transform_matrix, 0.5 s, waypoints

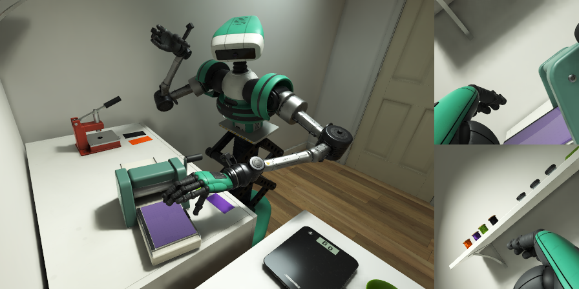R 422 -19 1280, 28 96 3, 87 -27 42, 96, tips 15 -12 123, 21 106 124, 4 106 125, -13 107 122, -28 104 102. L 629 388 903, 71 -11 -70, -69 12 -71, 96, tips 15 12 123, 21 -106 124, 4 -106 125, -13 -107 122, -28 -104 102. Camera 874 792 1325, -58 -67 -45, -78 63 7
right matrix: -0.412 0.867 0.280 0.422 0.093 -0.266 0.960 -0.019 0.907 0.421 0.029 1.280; gripper: 0.096; thumb: 0.015 -0.012 0.123; index: 0.021 0.106 0.124; middle: 0.004 0.106 0.125; ring: -0.013 0.107 0.122; little: -0.028 0.104 0.102
left matrix: -0.161 -0.690 0.705 0.629 -0.987 0.120 -0.108 0.388 -0.010 -0.714 -0.700 0.903; gripper: 0.096; thumb: 0.015 0.012 0.123; index: 0.021 -0.106 0.124; middle: 0.004 -0.106 0.125; ring: -0.013 -0.107 0.122; little: -0.028 -0.104 0.102

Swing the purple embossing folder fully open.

right matrix: -0.412 0.867 0.280 0.422 0.093 -0.266 0.960 -0.019 0.906 0.421 0.029 1.280
left matrix: -0.161 -0.690 0.706 0.638 -0.987 0.119 -0.108 0.384 -0.009 -0.714 -0.700 0.896
